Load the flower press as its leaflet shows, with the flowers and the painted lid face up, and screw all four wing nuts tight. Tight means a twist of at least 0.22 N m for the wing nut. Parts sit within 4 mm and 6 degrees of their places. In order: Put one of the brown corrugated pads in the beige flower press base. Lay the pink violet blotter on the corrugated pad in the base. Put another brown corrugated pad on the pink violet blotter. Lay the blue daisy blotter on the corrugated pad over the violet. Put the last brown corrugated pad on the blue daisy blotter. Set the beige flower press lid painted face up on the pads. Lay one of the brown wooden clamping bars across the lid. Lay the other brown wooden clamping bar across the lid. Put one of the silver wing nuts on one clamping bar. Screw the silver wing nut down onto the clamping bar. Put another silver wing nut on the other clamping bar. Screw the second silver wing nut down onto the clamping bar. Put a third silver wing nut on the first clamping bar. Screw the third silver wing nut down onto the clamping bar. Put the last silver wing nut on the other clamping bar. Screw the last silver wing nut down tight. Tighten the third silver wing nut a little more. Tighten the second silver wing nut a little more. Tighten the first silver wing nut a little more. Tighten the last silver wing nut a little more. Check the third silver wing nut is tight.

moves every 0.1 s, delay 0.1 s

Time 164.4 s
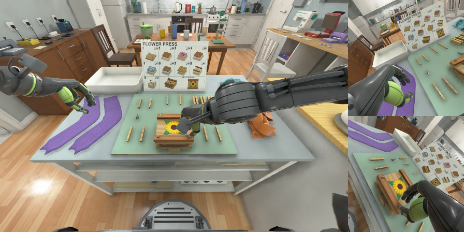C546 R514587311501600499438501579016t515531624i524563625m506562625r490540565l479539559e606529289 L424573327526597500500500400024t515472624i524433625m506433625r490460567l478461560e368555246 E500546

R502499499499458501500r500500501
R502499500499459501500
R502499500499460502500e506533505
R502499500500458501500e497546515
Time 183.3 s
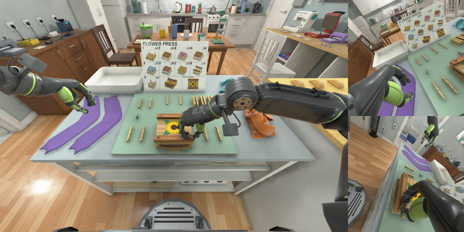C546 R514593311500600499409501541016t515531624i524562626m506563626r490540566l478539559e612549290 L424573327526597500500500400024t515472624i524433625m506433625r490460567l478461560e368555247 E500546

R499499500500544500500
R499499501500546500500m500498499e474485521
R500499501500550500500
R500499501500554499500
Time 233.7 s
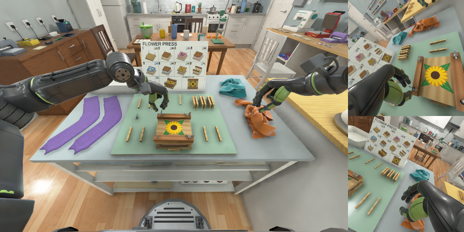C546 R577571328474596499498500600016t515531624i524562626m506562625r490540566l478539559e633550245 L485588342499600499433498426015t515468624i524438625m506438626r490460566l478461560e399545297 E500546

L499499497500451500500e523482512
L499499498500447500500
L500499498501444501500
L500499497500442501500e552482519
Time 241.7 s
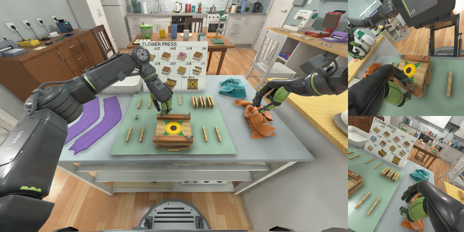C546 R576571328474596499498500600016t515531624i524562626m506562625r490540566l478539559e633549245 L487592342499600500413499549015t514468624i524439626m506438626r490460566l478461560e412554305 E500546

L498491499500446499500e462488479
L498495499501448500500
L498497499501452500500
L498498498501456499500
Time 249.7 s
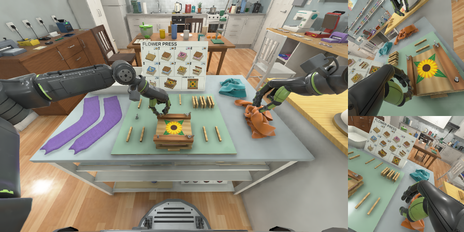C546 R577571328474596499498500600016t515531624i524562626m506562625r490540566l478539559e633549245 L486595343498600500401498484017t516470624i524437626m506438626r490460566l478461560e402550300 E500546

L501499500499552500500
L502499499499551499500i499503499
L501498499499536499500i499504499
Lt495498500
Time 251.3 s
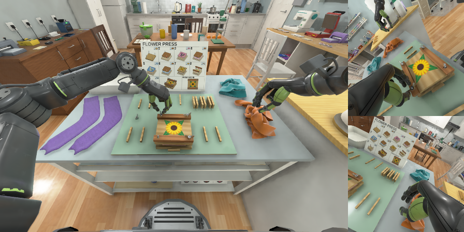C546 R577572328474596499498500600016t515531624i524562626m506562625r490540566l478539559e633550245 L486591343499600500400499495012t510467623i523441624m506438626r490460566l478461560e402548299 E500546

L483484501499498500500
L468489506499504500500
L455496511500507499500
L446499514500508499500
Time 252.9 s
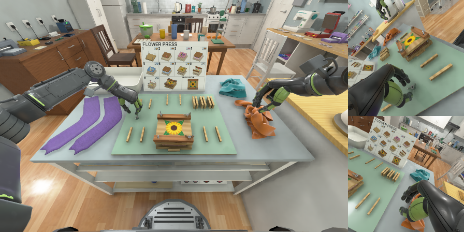C546 R577572328474596499498500600016t515531624i524562626m506562625r490540566l478539559e634550245 L450604353500600499400500503022t515472624i524435625m506435626r490460566l478461560e391558292 E500546

hold
L503504499
L507510498500498500500
L507513498
L504513499
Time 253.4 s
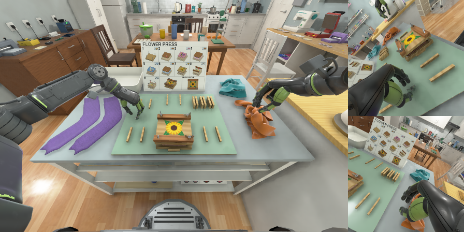C546 R577572328474596499498500600016t515531624i524562626m506562625r490540566l478539559e633549245 L452608353499600499400500502022t515472624i524435625m506435626r490460566l478461560e392560292 E500546

L502513499
L500512499t500495500i500504500m500505499e500502500
L500507499
Li500504500m500505500
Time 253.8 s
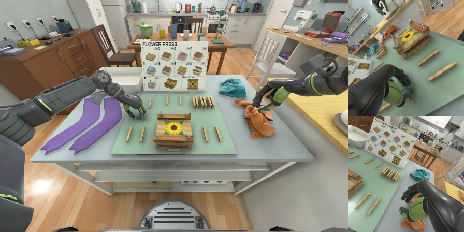C546 R577571328474596499498500600016t515531624i524562626m506562625r490540566l478539559e633549245 L453613352500600499400500501015t515468624i524437625m506439625r490460566l478461560e392561292 E500546

Lt500496500i500504500m500504500
Lt500496500i500504500m500504500
L499499499i500504500m500505500
Lt500501500i500504500m500505500
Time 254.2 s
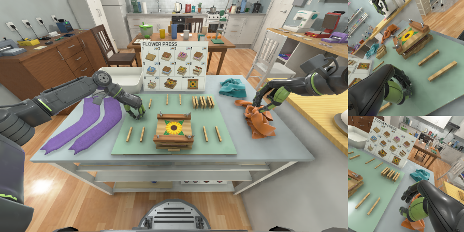C546 R577571328474596499498500600016t515531624i524562626m506562625r490540566l478539559e633549245 L453613352500600499400500501008t515465624i524442625m506443625r490460566l478461560e392561292 E500546

Lt500499500i500501500m501500500
Lt501494499m500501499r500500499l501499499
Lt501490497i499501499m500501498r500500497l501500497
L500497499m500503498l501500497
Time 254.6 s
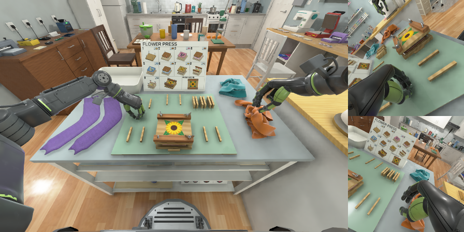C546 R577571328474596499498500600016t515531624i524562626m506562625r490540566l478539559e633549245 L453613352500600499400500501007t515464624i524442625m506443625r490460565l479461558e392561292 E500546

L500486499i499504499m500505498r500500497l500500497
L500472499t500496499i500504499m500504499r500500497l500500497
L499458499l500499498
L500449498500498500500r500499498
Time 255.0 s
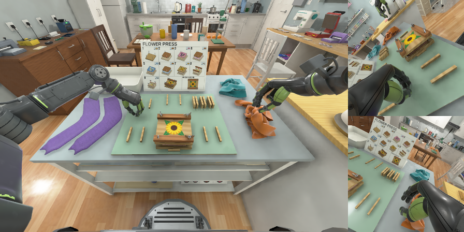C546 R577571328474596499498500600016t515531624i524562626m506562625r490540566l478539559e634549245 L453605352500600499400500502006t515464624i524442625m507443625r490460561l479461555e392559292 E500546

L504448494500494500500l500499499e497475496
L508456488500489500500
L515474480500480500500
L522491472500472500500
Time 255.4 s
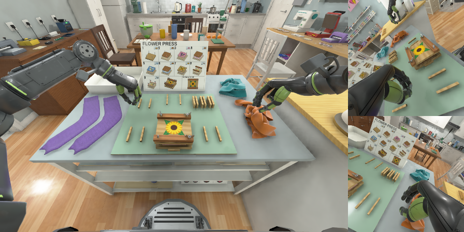C546 R577571328474596499498500600016t515531624i524562626m506562625r490540566l478539559e633549245 L456585349499600500401499489006t515464624i524443625m507443625r490459560l479460554e390549290 E500546

L524499468500468499500
L525500468500467499500t500493498
L525500468499467499500i499503499m499504498r500499499
L526500468499467499500t500492498r500499498l500499499
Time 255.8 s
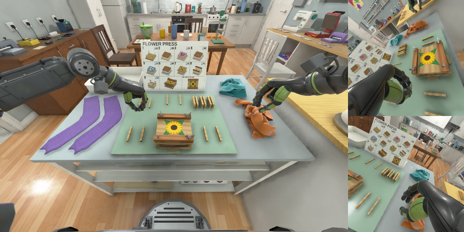C546 R577571328474596499498500600016t515531624i524562626m506562625r490540566l478539559e634549245 L468584335499600500420499440006t515464624i524443625m506443625r490459560l479460554e383544282 E500546

L525500469499468500500e510480507
L526500469499468500500l500499499e520476516
L525500469500467500500
L523499471500469499500
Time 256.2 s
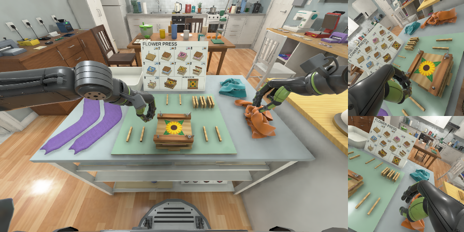C546 R577571328474597499498500600016t515531624i524562626m506562625r490540566l478539559e633549245 L478585321499600499457499410006t515464624i524443625m506443625r490458558l478459553e391535288 E500546

L520499476500474499500
L515501481500480500500
L510505486500485500500
L505512491500491500500
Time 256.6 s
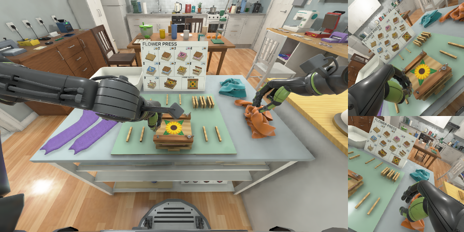C546 R576571328474596499498500600016t515531624i524562626m506562625r490540566l478539559e633549245 L485585313500600500484500401005t515464624i524443625m506443625r490458558l478459553e402529295 E500546

L501516496t500494498
L500511499499499500500t500495499m500503499
Lr499500501l501501501
L499500499
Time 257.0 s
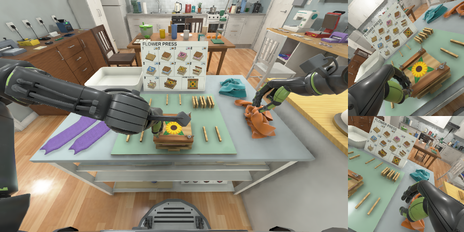C546 R576571328474597499498500600016t515531624i524562626m506562625r490540566l478539559e633549245 L486590312500600499490499400006t515464625i524443625m506443626r490458558l478459553e408530299 E500546

Li499502499
hold
L498501500
L498504500
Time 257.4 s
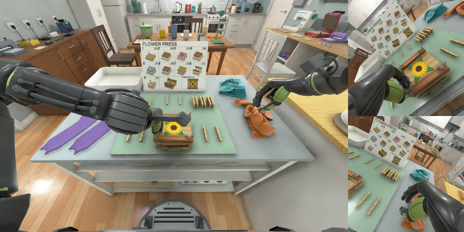C546 R576571328474596499498500600016t515531624i524562626m506562625r490540566l478539559e633549245 L486590312500600499490499400006t515464625i523442625m506443626r490458559l479460554e407530299 E500546

L498506499
L499507499e501501501
L499508499
L499507499
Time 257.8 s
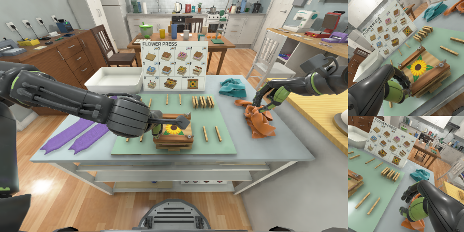C546 R576571328474596499498500600016t515531624i524562626m506562625r490540566l478539559e633549245 L486593312500600499490499400006t515464625i523442625m506443626r490458559l479460554e408531299 E500546

L499504500
L499501500
hold
Lt500493498
Lt500495498
L498499500t500498500i500501500m500501500
L496498501t500501500i500499500m500499500
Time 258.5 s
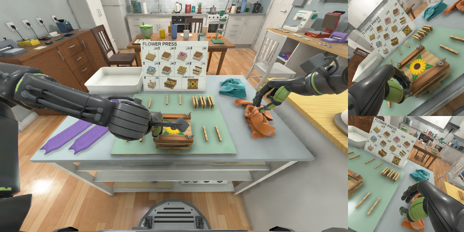C546 R576571328474596499498500600016t515531624i524562626m506562625r490540566l478539559e633549245 L486595312500600499490499400006t515465625i523443625m506444625r490458559l479460554e407532299 E500546

Lt500503500i500497500m500496500
L498498500501504500500t500504500i500495500m500494500
L499499500500522500500
L499499501500540500500i500499500r500500502l500500502e463515478
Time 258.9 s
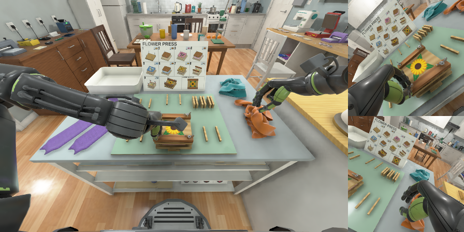C546 R576571328474596499498500600016t515531624i524562626m506562625r490540566l478539559e633549245 L485594312500600499484499401014t515468625i523439625m506439625r490458559l479460554e403533297 E500546

L499499501500546500500r500501504l500500503
L499499501500545499500t500500499r500501504e470507476
L501499501500543499500i500499500r500502503
L501498501501540499500i500499500r500501503l500500502
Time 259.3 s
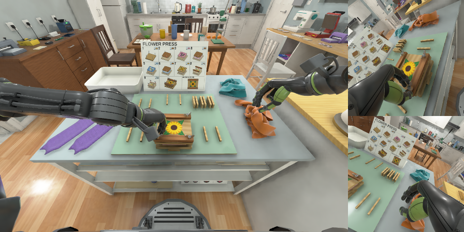C546 R576571328474597499498500600016t515531624i524562626m506562625r490540566l478539559e634549245 L485595312499600499433498426016t515469625i523439625m506438626r490459563l478460556e392537289 E500546

L501499500500539499500r500500502
L501499500500539499500
L501499500500540499500t499498500l500501501e505531512
L501499500500542500500i501501500e511539518
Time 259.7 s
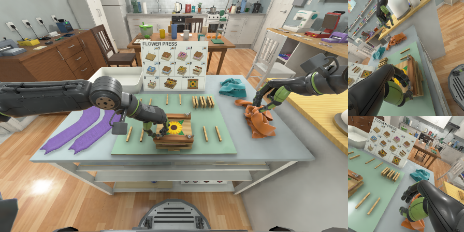C546 R577571328474596499498500600016t515531624i524562626m506562625r490540566l478539559e633549245 L486594313499600500401499483018t516470624i523437625m506438626r490460565l478460558e390546290 E500546

L501500499500547500500l501501501
L501500499500551500500
L501499498500552500500t499498499
L501499498500552500500e539504526
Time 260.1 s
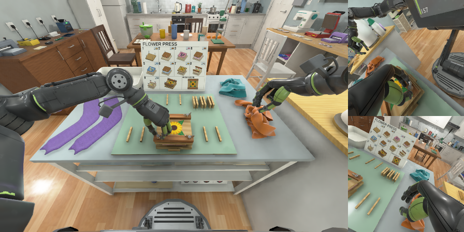C546 R577571328474597499498500600016t515531624i524562626m506562625r490540566l478539559e633549245 L486595313500600499409500542017t516470625i524437625m506438626r490460565l479461559e397554297 E500546

L501499498500552500500t498498499i500502500
L500497498501536500500t498497500i499502500
L499492499501494501500e497494498
L498486500501459501500e468488483
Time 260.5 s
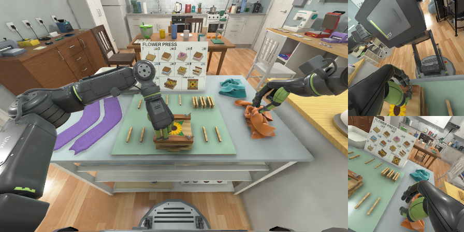C546 R576572328474596499498500600016t515531624i524562626m506562625r490540566l478539559e633550245 L487594312501600499455501589016t516470625i524438626m506438626r490460565l479461559e410555305 E500546

L496485500501444500500i500499500e459486475
L496487501501443500500t500501500e460485472
L497492500500445500500t501502500e465485472
L498495500500448499500r500500501e474482475
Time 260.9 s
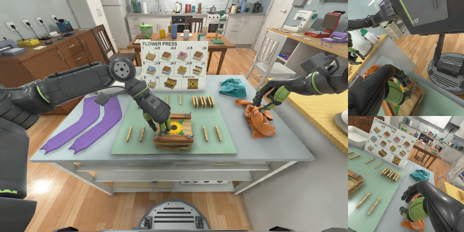C546 R576571328474597499498500600016t515531624i524562626m506562625r490540566l478539559e634549245 L486589313499600500408499540014t514467624i523438625m506438626r490460565l479461559e398550297 E500546

L498497499501452499500e480483479
L498498499501455499500
L498498498500456499500
L498498498500457499500
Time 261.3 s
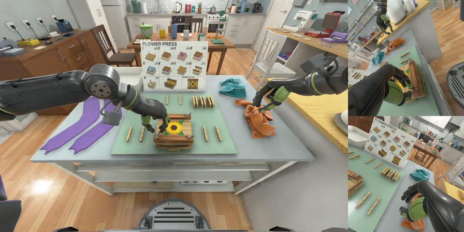C546 R577571328474596499498500600016t515531624i524562626m506562625r490540566l478539559e633549245 L485588313499600500405499469016t515469624i524438625m506438626r490460566l479461559e389543288 E500546

L499499498500457500500e512476505
L499499499500455500500
L499499499500453500500
L499499498500450500500e543473523
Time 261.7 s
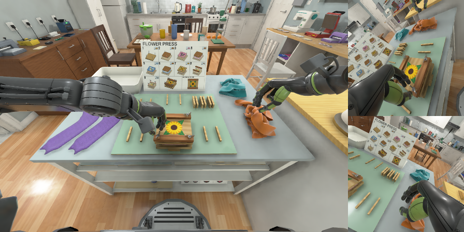C546 R577571328474596499498500600016t515531624i524562626m506562625r490540566l478539559e633549245 L485587312500600499450499413016t515469624i524438625m506438626r490460566l479461559e397532292 E500546

L499499498500445500500
L500500497500442500500e561475523
L501501497500441501500e564467513
L501502497500443501500e562459499
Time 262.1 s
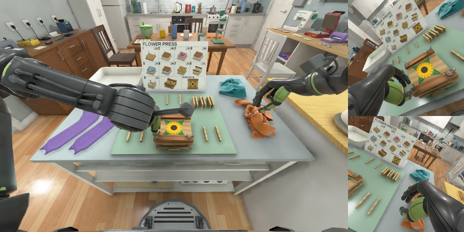C546 R577571328474597499498500600016t515531624i524562626m506562625r490540566l478539559e633549245 L485588312501600499529499404016t515469624i524438625m506438626r490460566l479461559e421520300 E500546

L500503497500448500500e551470496
L499507498500463500500
L498513499499494500500
L498517500499525500500
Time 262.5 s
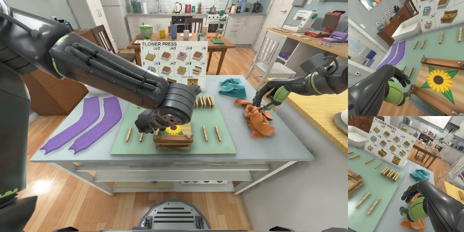C546 R576571328474596499498500600016t515531624i524562626m506562625r490540566l478539559e633549245 L485591311500600500580500439016t515469624i524438625m506438626r490460566l479461559e434514300 E500546

L498510501500546500500e472505496
L498503501500555500500e453510493
L498499501500559500500
L499500501500558500500
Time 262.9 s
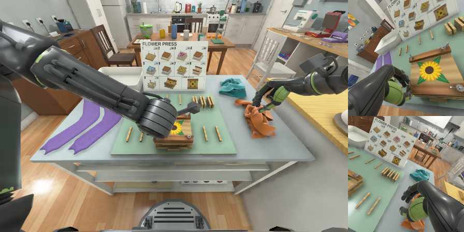C546 R576571328474596499498500600016t515531624i524562626m506562625r490540566l478539559e633549245 L485595312500600499523499403017t516469625i524437626m506438626r490460566l479461559e415519298 E500546

L499500501501555500500e443522477
L499499501501551500500t499499500
L500498501501546499500
L500499501500541499500t498499500i500502500e473514483
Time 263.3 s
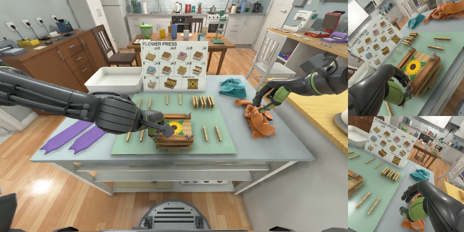C546 R576571328474596499498500600016t515531624i524562626m506562625r490540566l478539559e633549245 L485594312499600499447499415017t516469625i524437626m506438626r490460566l479461559e395527288 E500546

L500499501500539499500t498499499i500502499
L500499501500537499500
L500499501500536499500t498499499i500502499
L501499501500536499500e496529508
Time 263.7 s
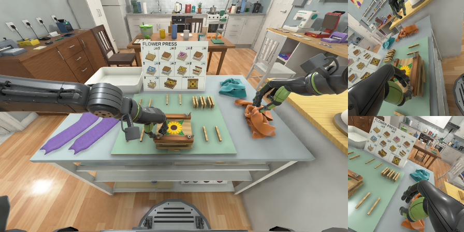C546 R577571328474596499498500600016t515531624i524562626m506562625r490540566l478539559e633549245 L485595312499600500413499451016t516469624i524437625m506438626r490460566l479461559e391531286 E500546

L501499501500539500500t498499500i500503500e500542515
L500499500499544500500e509551521
L501499500499548500500e520543525
L501499500499553500500t498499500
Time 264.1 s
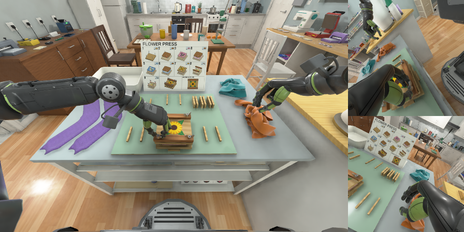C546 R577571328474596499498500600016t515531624i524562626m506562625r490540566l478539559e633549245 L486595313499600500401499516016t515469624i524438626m506438626r490460566l479461559e394550294 E500546

L501499499499557500500t498499500
L502499498499560500500
L501499498500558500500i499502499e547497525
L501498498500538500500
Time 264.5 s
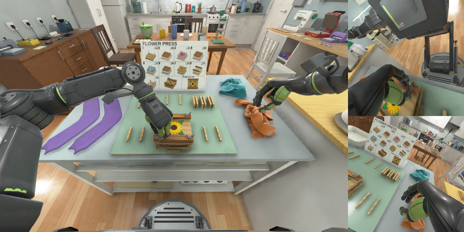C546 R577571328474597499498500600016t515531624i524562626m506562625r490540566l478539559e633549245 L487595312500600500446500584016t515469624i524438626m506438626r490460566l479461559e412554306 E500546

L500498499499514500500
Li500501499
Li501500500
L499498499501498500500
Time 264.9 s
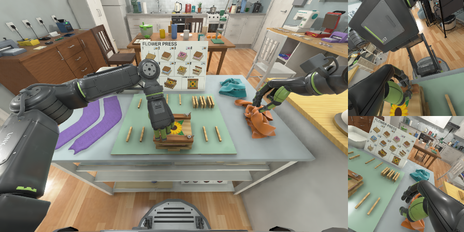C546 R576571328474596499498500600016t515531624i524562626m506562625r490540566l478539559e633549245 L487595312500600499467501594015t515468624i523439625m506438626r490460566l479461559e415554307 E500546

L499493500501479501500e483492492
L498486500501457501500i500499500
L497484500501446500500t499500500
L497486500500443499500t501501500e458488472
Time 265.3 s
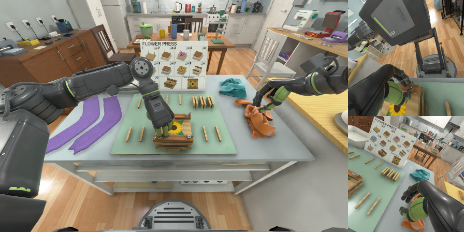C546 R576571328474596499498500600016t515531624i524562626m506562625r490540566l478539559e633549245 L486591312499600500431499573015t513468624i524438625m506438626r490460566l479461559e403550300 E500546

L498489500500443499500e463483471
L498493500501445499500e469478471
L498496499501450499500t501500500e478476475
L498497498500455498500e486476480
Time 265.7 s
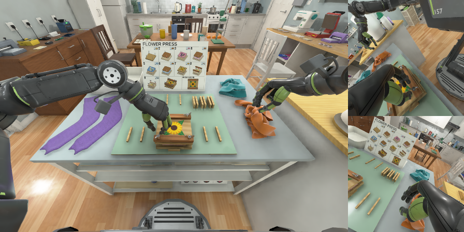C546 R577571328474596499498500600016t515531624i524562626m506562625r490540566l478539559e633549245 L486588313498600500400498508016t514469624i524437625m506438626r490460566l479461559e393544292 E500546

L498498498500458499500
L498499498500458499500
L498499498501458499500
L498499499501457500500e518475507
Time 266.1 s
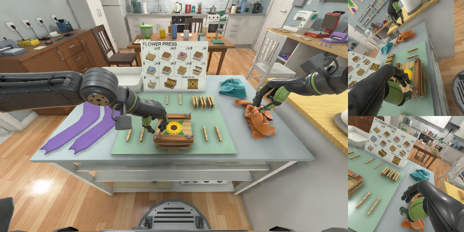C546 R577571328474596499498500600016t515531624i524562626m506562625r490540566l478539559e633549245 L485588312499600500420499440016t515469624i524437625m506438626r490460566l479461559e390533286 E500546

L499499499500454500500
L500499498500452500500
L500499498500448500500e550471521
L499499498500444500500
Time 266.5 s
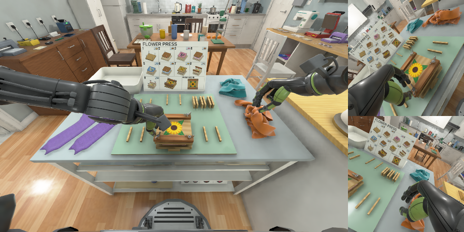C546 R577571328474597499498500600016t515531624i524562626m506562625r490540566l478539559e633550245 L485588312500600499476499403016t515469624i524437625m506438626r490460566l479461559e406521293 E500546

L499499498500442500500e562477518
L500500497500442501500e561480513
L500503497500445501500e555480504
L500505497500451500500
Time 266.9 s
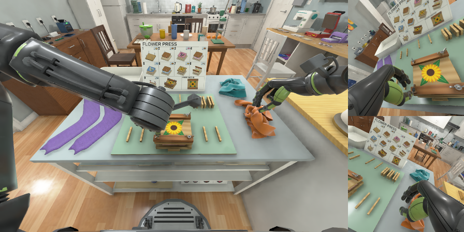C546 R576571328474596499498500600016t515531624i524562626m506562625r490540566l478539559e633549245 L485588311500600500557500418016t515469624i524437625m506438626r490460566l479461559e430512298 E500546

L500510498500478500500
L498517499499511501500e501505504
L497515500499537501500e480505500
L498507501500551500500e460510497
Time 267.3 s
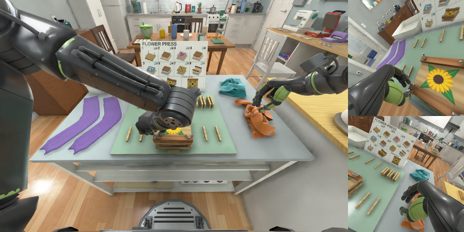C546 R576571328474596499498500600016t515531624i524562626m506562625r490540566l478539559e633549245 L484592311499600499573500432016t515469624i524437625m506438626r490460566l479461559e434513299 E500546

L499501501500558499500
L499499501500559500500
L499499501500557500500
L500499501500553500500i500501500e446521477
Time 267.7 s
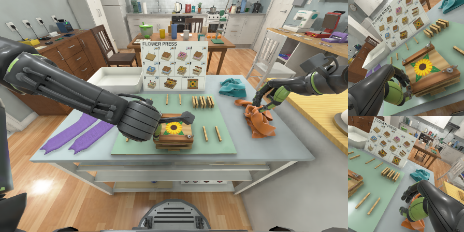C546 R576571328474596499498500600016t515531624i524562626m506562625r490540566l478539559e633549245 L485594312499600499491499400017t516469625i524437625m506438626r490460566l479461559e407521294 E500546

L500499501500549500500
L500498501500543499500t499499500i500502500
L500499501500539499500e479513486
L500499501500537499500t498499500
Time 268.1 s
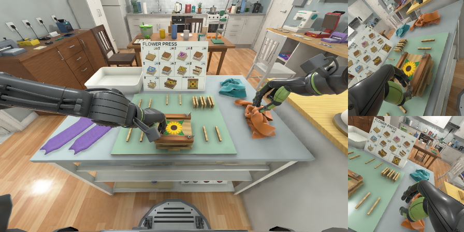C546 R577571328474596499498500600016t515531624i524562626m506562625r490540566l478539559e633549245 L485595312499600499434499424017t516469625i524437625m506438626r490460566l479461559e394527287 E500546

L501498501500536499500
L501499501500535499500i499502500e495522505
L501499501500535500500e497533511
L500500500500539500500e505546518
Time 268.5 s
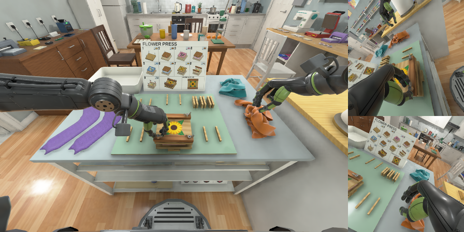C546 R577571328474596499498500600016t515531624i524562626m506562625r490540566l478539559e633549245 L486595313499600500403499475017t515470625i523438626m506438626r490460566l479461559e390537288 E500546

L500500500500546500500t498498499e513550523
L500500500500551500500
L501500499500556500500t498498499i500502499
L502499499500559501500
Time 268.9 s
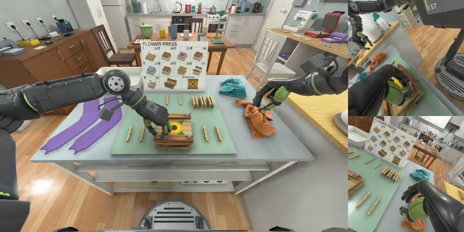C546 R577571328474597499498500600016t515531624i524562626m506562625r490540566l478539559e633549245 L486595313500600500409500542016t515469624i523438626m506438626r490460566l479461559e399553298 E500546

L501499498500560501500i501502499
L501496498500542501500
L500491500500498501500e500494500
L498486500501461501500t498498499i500499500e469486483
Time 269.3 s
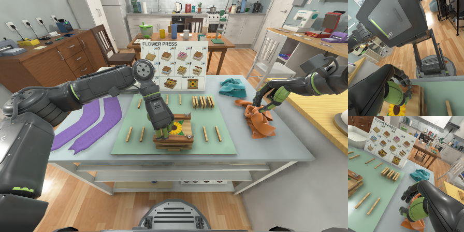C546 R576571328474596499498500600016t515531624i524562626m506562625r490540566l478539559e633549245 L487594312500600499455501589016t515469624i524439625m506438626r490460566l479461559e412555305 E500546

L495485500501445501500e457486474
L496488500501443500500t501500500e461486472
L498491500501445500500t501501501e466482472
L498495500500448499500
